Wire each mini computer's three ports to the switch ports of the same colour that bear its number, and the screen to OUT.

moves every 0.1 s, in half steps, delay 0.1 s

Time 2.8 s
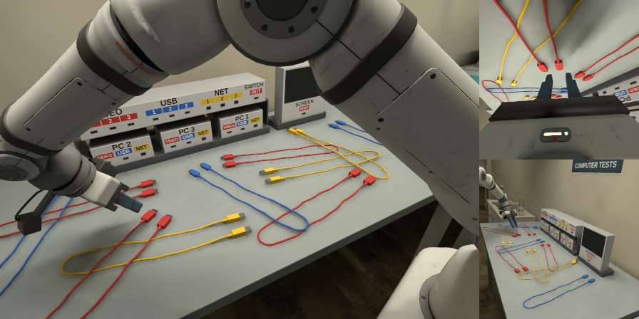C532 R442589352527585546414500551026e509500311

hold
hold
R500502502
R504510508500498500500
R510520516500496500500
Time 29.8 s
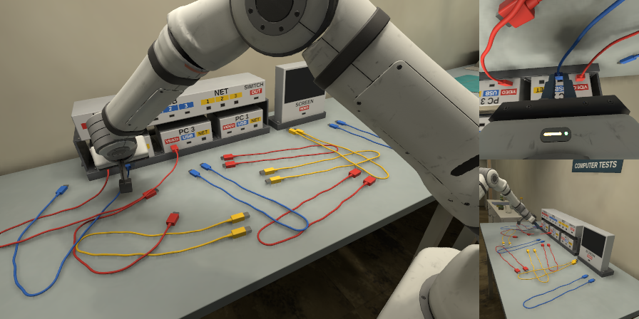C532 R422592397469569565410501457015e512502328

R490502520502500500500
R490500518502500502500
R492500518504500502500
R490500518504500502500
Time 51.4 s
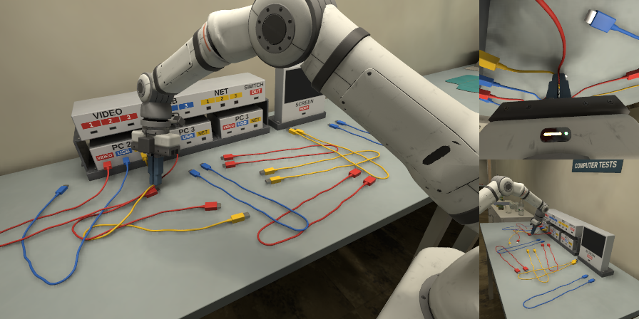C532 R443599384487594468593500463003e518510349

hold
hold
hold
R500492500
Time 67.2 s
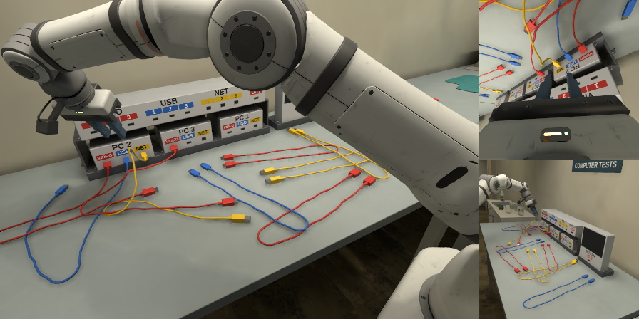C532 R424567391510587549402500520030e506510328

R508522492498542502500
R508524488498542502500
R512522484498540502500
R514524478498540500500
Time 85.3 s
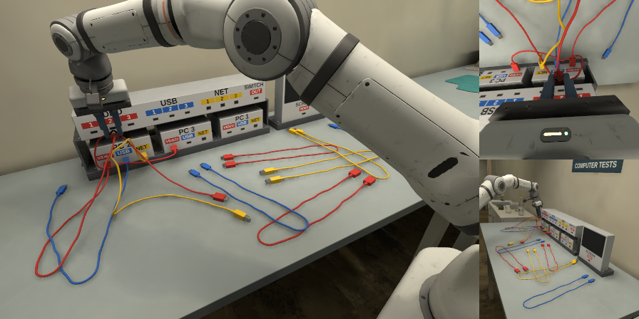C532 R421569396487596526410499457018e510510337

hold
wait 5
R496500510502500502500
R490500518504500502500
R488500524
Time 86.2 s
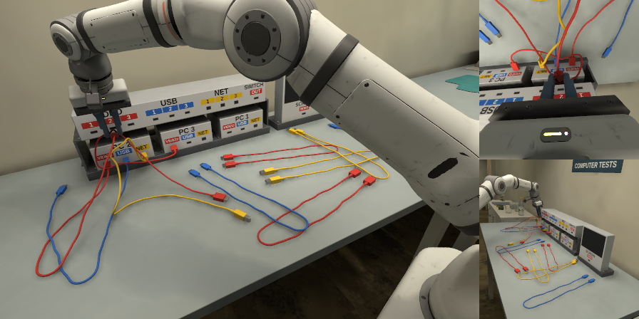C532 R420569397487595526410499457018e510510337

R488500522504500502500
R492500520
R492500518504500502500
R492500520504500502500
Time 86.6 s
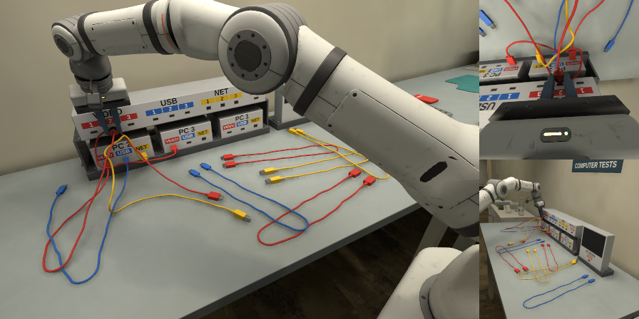C532 R418569401486595528410499457018e508515339

R488502526506498504500
R484504532508498506500
R484510536510500506500
hold
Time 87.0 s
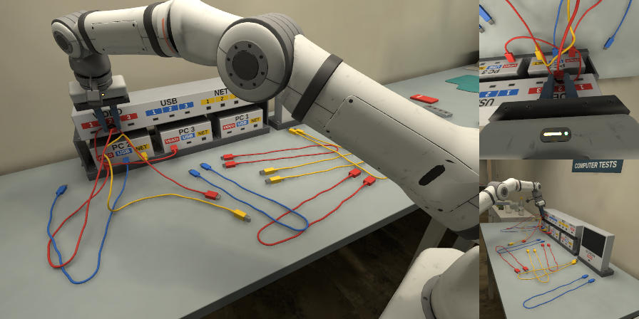C532 R417568403485594529410499457019e507518341

R492510520
R494508516502502500500
R498506508500502500500
R502506502498502498500
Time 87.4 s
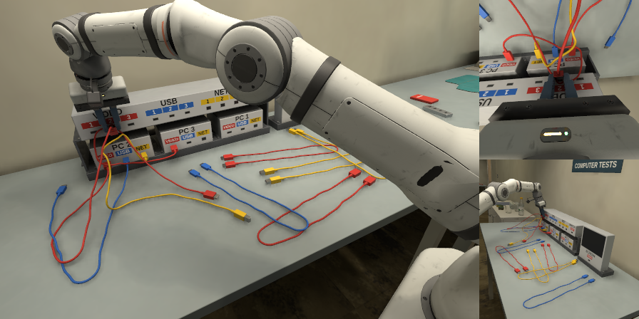C532 R417568403485594529410499456018e506519341

R504504498
R504502496498500498500
R502498496
hold
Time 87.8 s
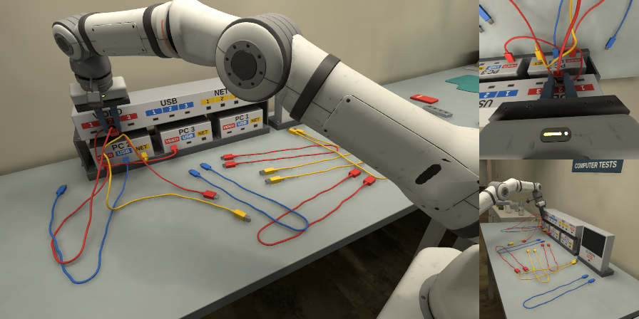C532 R417568403486595528410499457018e507518341

hold
hold
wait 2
R500500498494500498500
R502500496488500494500
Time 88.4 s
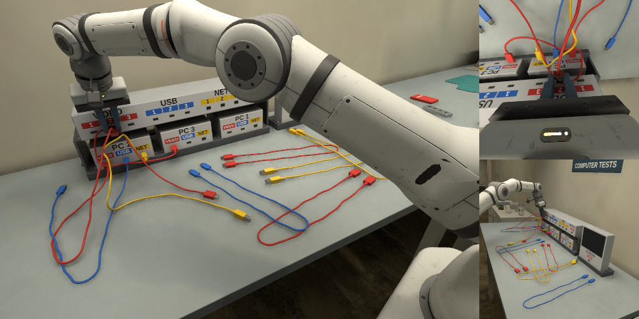C532 R417569403486595528410499457018e507518341

R502502496484500492500
R504502494486500492500
hold
hold
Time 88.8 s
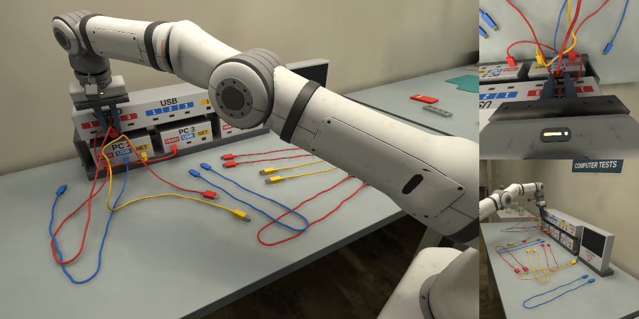C532 R417569402490598519410499457018e502532345

hold
hold
hold
hold
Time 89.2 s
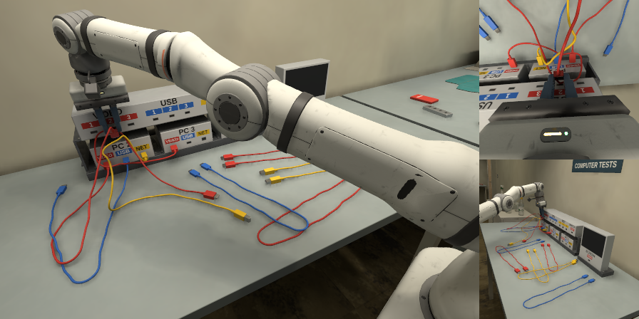C532 R418569401490598518410499457018e501535345

R504488492502500500500
R506478482504500502500
R510466468506500502500
R510466460504500502500
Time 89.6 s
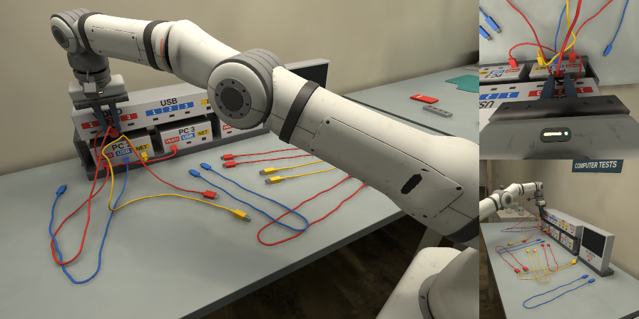C532 R418567400490598520410500457018e504526343

R510474452500500500500
R512480446496500498500
R516488438492500496500
R516496434488500494500
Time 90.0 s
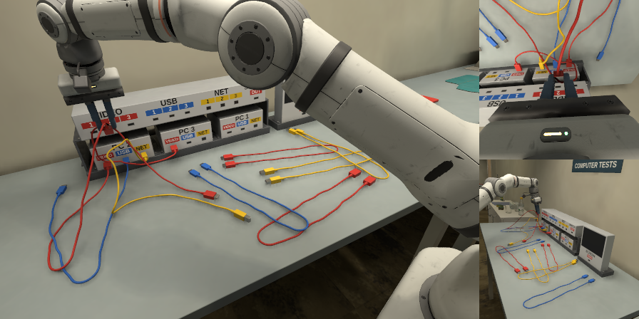C532 R420562391490597520410500457018e508512337

R518502432484500492500
R520506430482500490500
R522510430482500490500
R522508432484500492500
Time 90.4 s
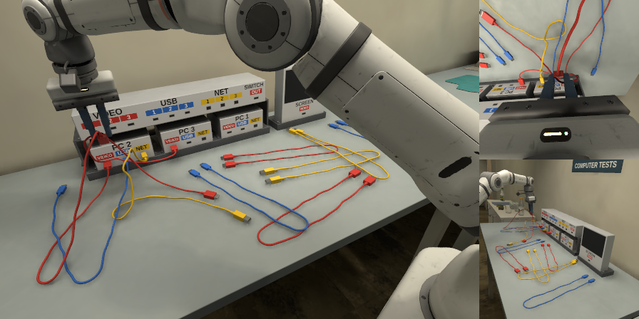C532 R423562377495599511410500457018e511506332

R518508444486500494500
R512506460490500494500
R506504478494500496500
R504500490
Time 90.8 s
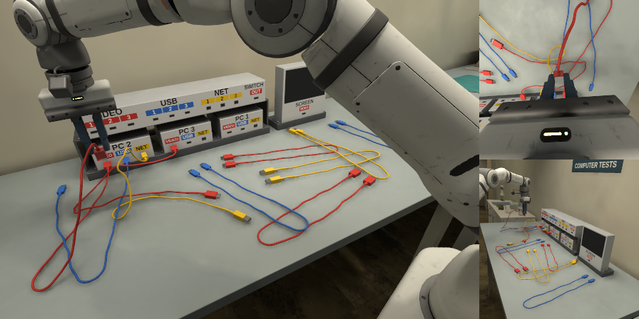C532 R427564366499600501410500457018e512502328

R502500496498500500500
hold
hold
hold
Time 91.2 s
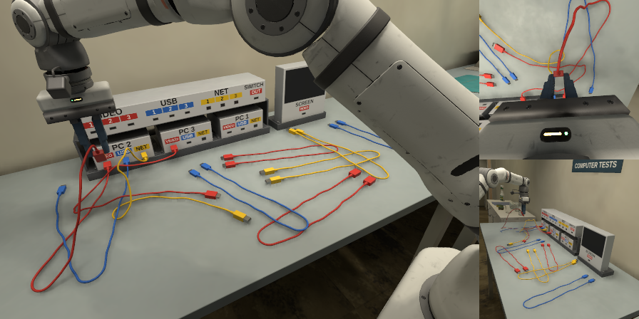C532 R427564364500600500410500457018e513502328

hold
R502494492504500502500
R506490480508500504500
R512502456516500508500
R518522438524500512500
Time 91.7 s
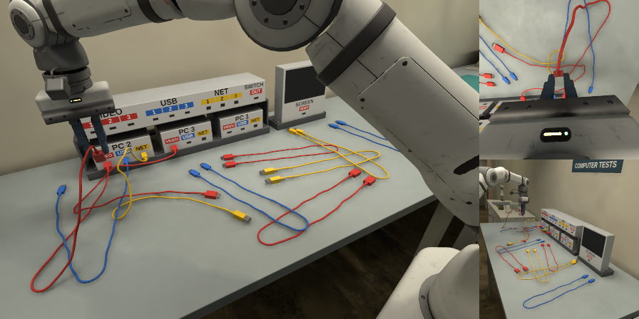C532 R428563363499600502410500457018e514499326

R520540422530500516500
R522546416532500516500
R524552412534500516500
R524552412534500516500
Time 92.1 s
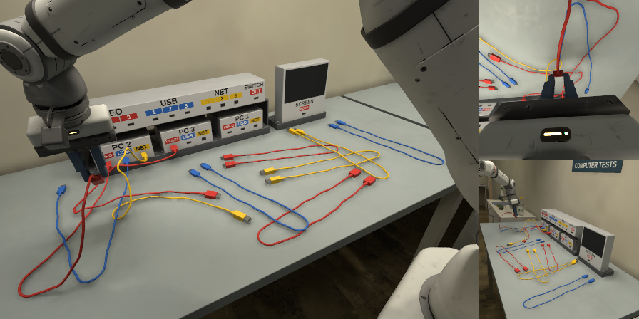C532 R431570349490597521410500457018e523487314

R524552412532498518500
R522552414532500516500
R522554418532500516500
R520552424530500516500
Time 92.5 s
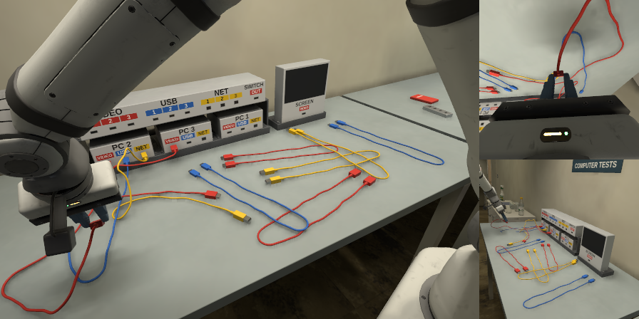C532 R436581331479588543410500457018e528482301

R518552438524500512500
R512552454518500510500
R508550472510502506500
R506546484506500504500
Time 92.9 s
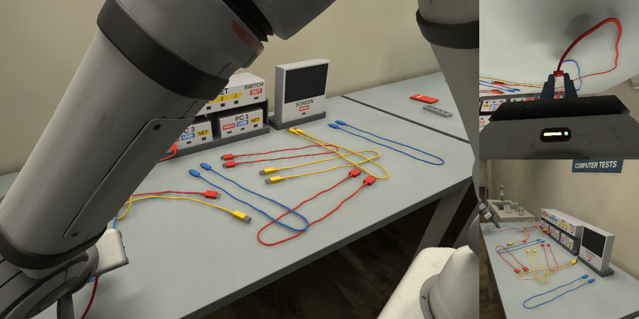C532 R439591318472576558410500456018e524485291

R502536492
R500530498
R500516500
R502506502500502500510
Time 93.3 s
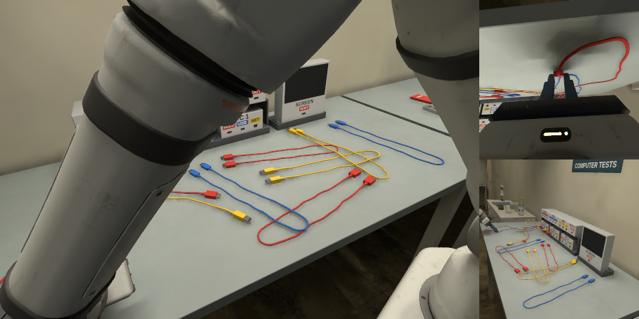C532 R439599315471574560410500456018e520489289

R502506500498502498509
R502506502498500498500
R500504502
R500496500
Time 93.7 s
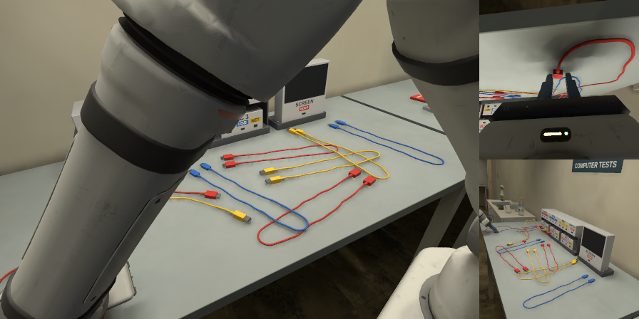C532 R439600315471574560410500457027e519489289

R500482496498500500500
R504466492494500498500
R510454482488500494500
R514452474480500490500
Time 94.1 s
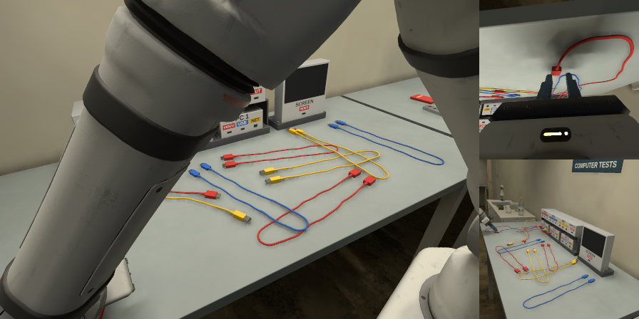C532 R440597315471575559410500456027e522487289

R514462472480500490500
R512474478484502492500
R506488486
R502496494496500496500
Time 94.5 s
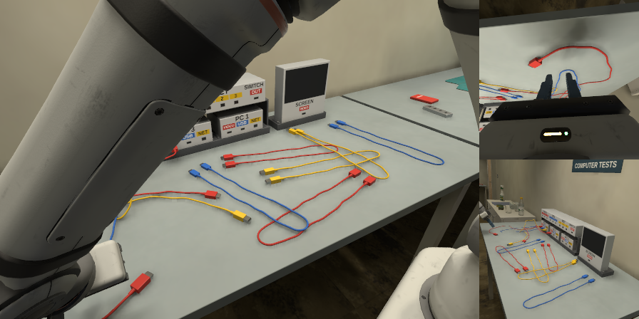C532 R442590310476584549410500457027e528483290

hold
hold
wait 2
R500498500
hold
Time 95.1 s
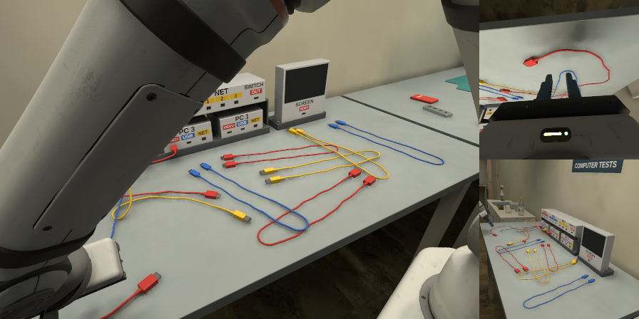C532 R443589309477585548410500457027e528482290

hold
hold
R502500500500506502500
R504498500500514502500
R508494502500522500500
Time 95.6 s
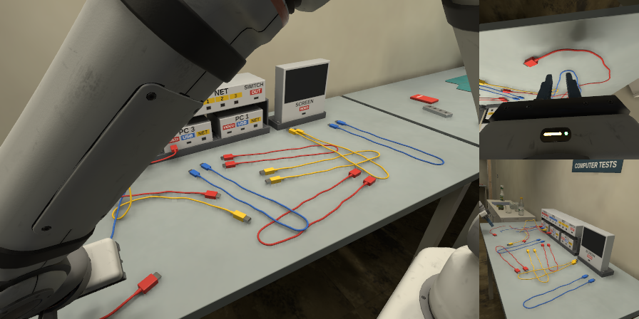C532 R443589309478585548409500459027e528482290

R510492504500530500500
R510492504500536500500
R512492502500540500500
R510490502500540500500
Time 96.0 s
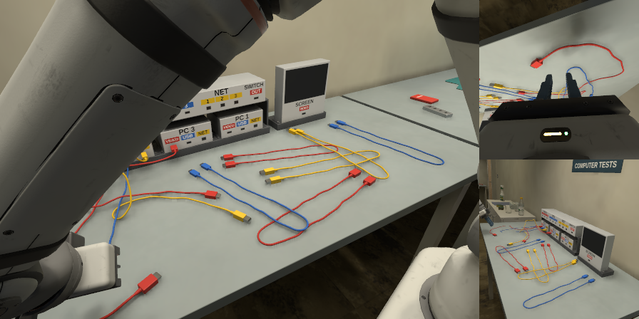C532 R445587310489585552402500480027e526484290

R512490504500540500500
R512492504500540500500
R512492504500540500500
R512492502500538500500
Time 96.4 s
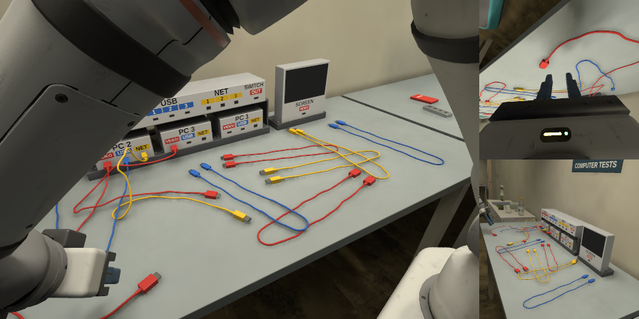C532 R447586310504585553400499508027e523486289

R510492504500538500500
R510490504500540500500
R512490504500540500500
R512494502500540500500
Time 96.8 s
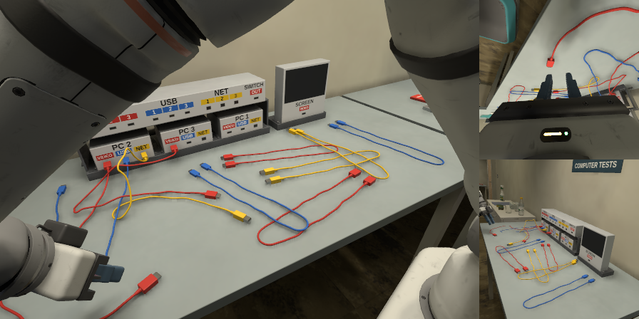C532 R449584311518585550406499535027e520489290

R512498504500538500500
R512506506500538500500
R514516506500534498500
R510526504500524500500
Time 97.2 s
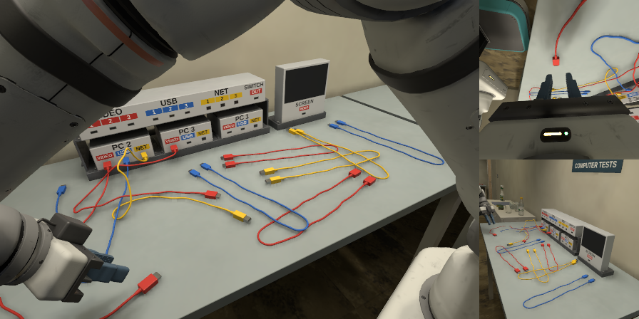C532 R452584312530585543419499558027e516492292

R508530506500512500500
R506522504
R502510502
R500502500
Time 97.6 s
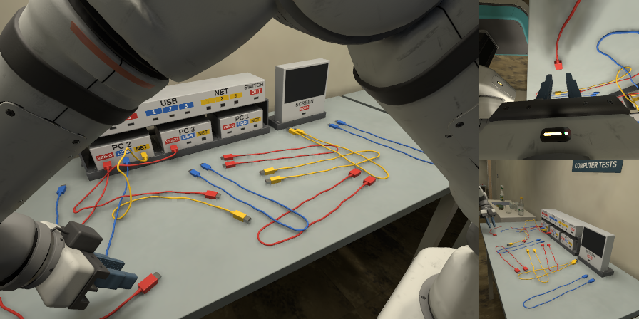C532 R453589312534585540424500565027e514494293

hold
hold
R504510506
R510520512500496500500
R516532520500494500500
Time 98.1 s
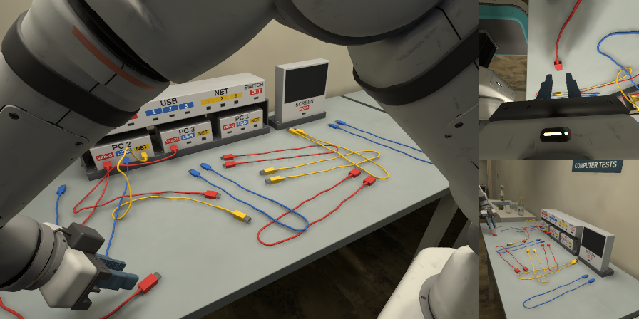C532 R454590313534585541424500565027e514494294

R520538522500494500500
R516540518500496500500
R508536510
R504530504500498500500
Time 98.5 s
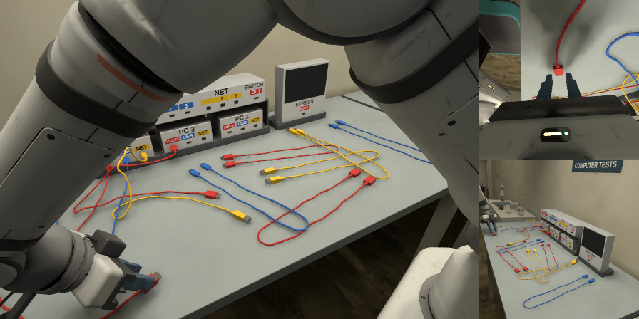C532 R457598317533585542421500562027e513494295

R502526502
R500516500
hold
hold
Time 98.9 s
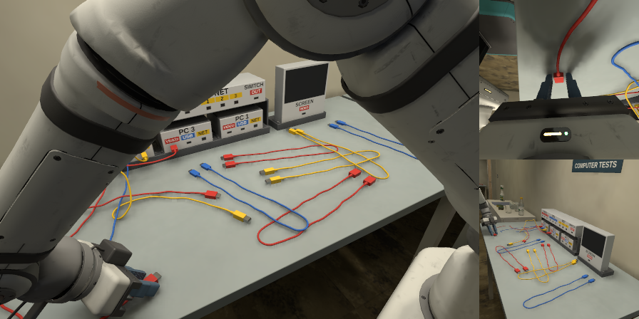C532 R457602317533585542421500561027e512496295

R500500500500500500473
hold
hold
hold
hold
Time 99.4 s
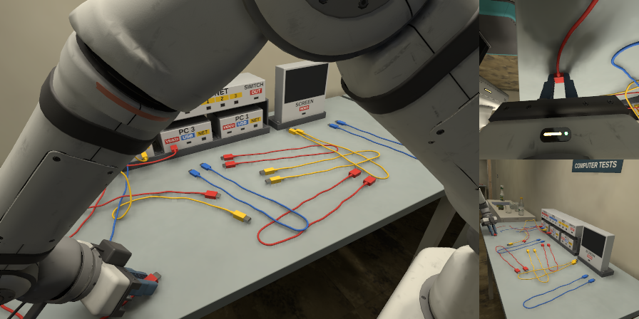C532 R457602317533585542421500561018e512496295

R500500500
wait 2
R500484500
R498464504500498500500
R490444520500490500500
R482438538500482500500
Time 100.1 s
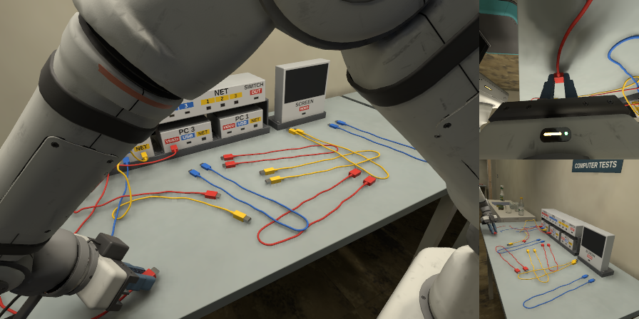C532 R457598318532585542420500560018e513495295

R472442558502472498500
R466452570504464498500
R462460578504460498500
R462464580502460500500
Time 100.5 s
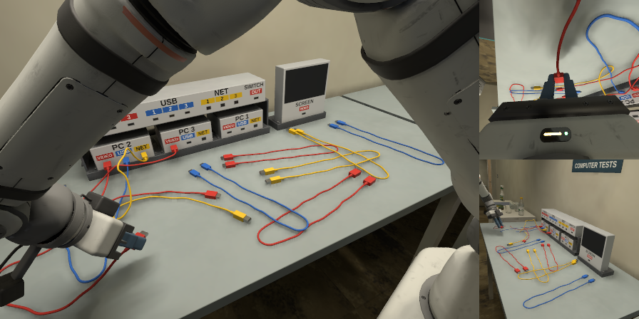C532 R451587330523584549410500543018e517491299

R462466580502460500500
R462466580504460500500
R462466580504458500500
R462466580504460500500
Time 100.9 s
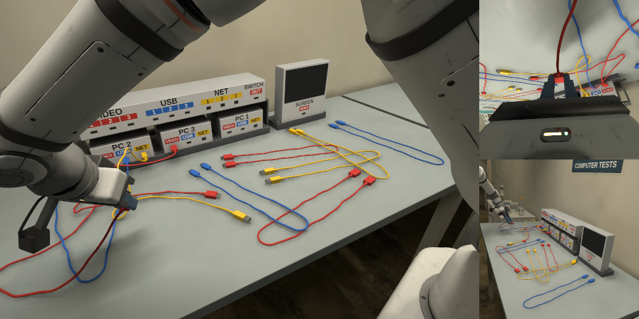C532 R444580346509583555401500516018e520489304

R462466580504460502500
R462466578504460502500
R462464578504460502500
R460466580502460500500
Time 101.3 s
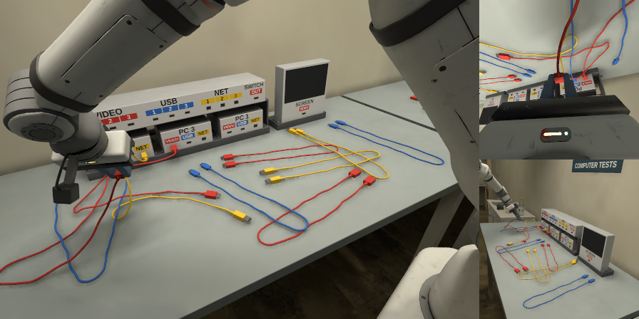C532 R436573362493582557401500488018e523487310

R460470582502460500500
R460474584502464502500
R462486580502472502500
R464498576502482502500
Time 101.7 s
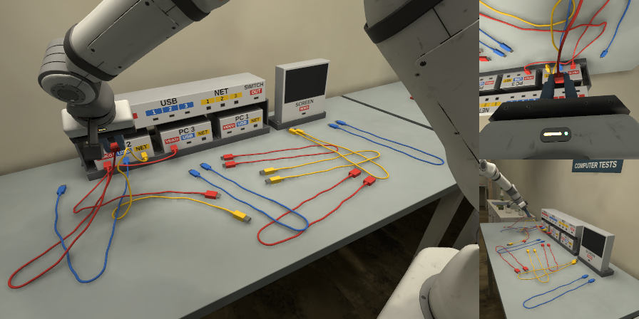C532 R429567379478581554407500462018e524487318

R466508568
R470510560
R476510546
R482506536
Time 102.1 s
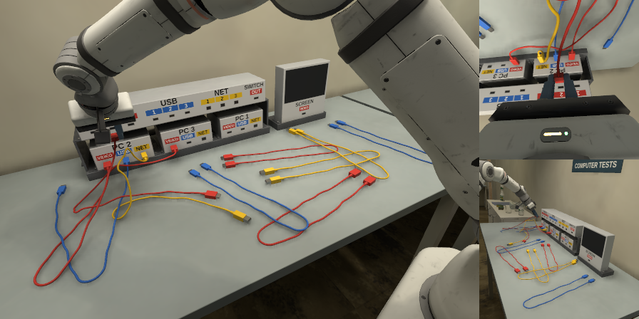C532 R422569392474581553410499457018e519494325

R490500520
R496498508
hold
hold
hold
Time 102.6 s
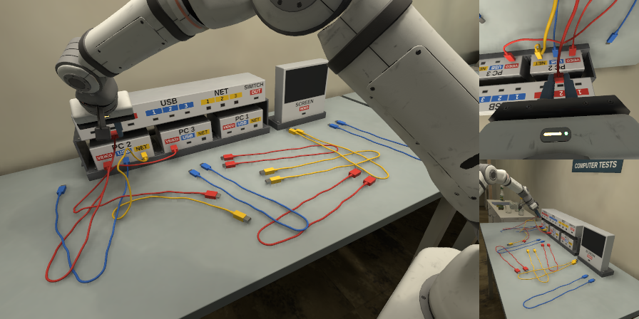C532 R420569396474580553410499457018e517497328

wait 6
R496498510
R492498518
R490500524
R490500522
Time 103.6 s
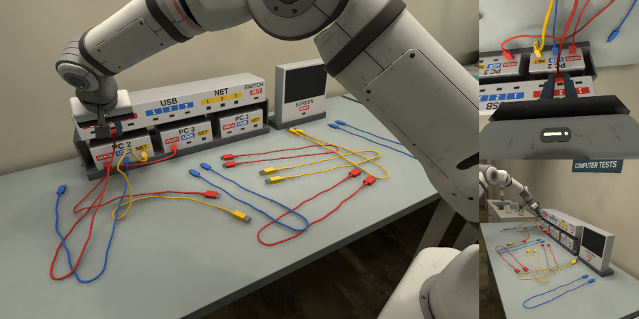C532 R419569398474581553410499457018e516498329

R490500520502500500500
R490500518
R490502518504500502500
R490502522506498504500
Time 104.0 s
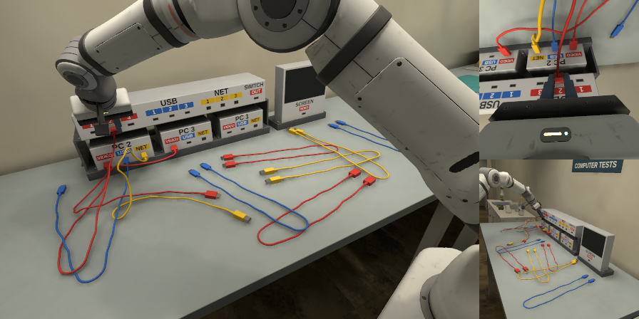C532 R418569402475580554409500458018e514501331

R488504526
R486504528506500504500
R490504524
hold
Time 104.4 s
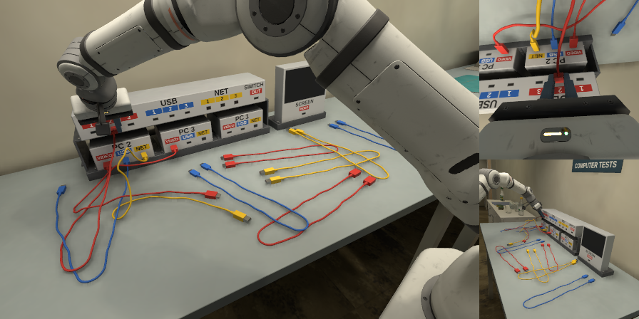C532 R417569403474580555410500457018e513503332

R492504518504500502500
R496502512502500502500
R498500504500500500500
R502498500498500500500
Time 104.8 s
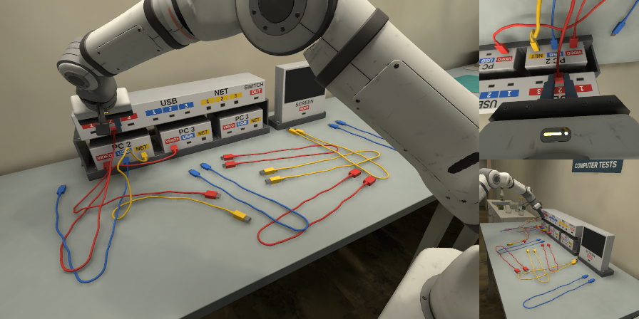C532 R417569403474580554410500457018e514502332

R502498498498500500500
hold
hold
R502498498500500498510
hold
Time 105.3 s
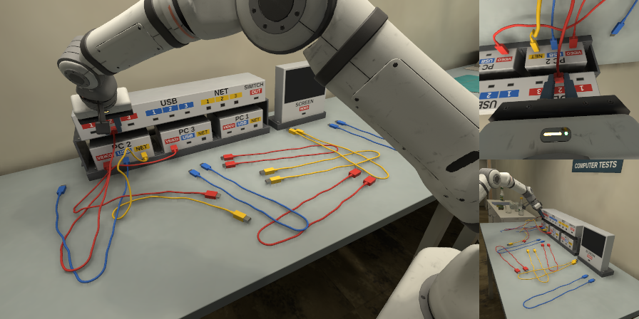C532 R417569403474580553410499457018e514502332

hold
hold
R500498498
R506488488
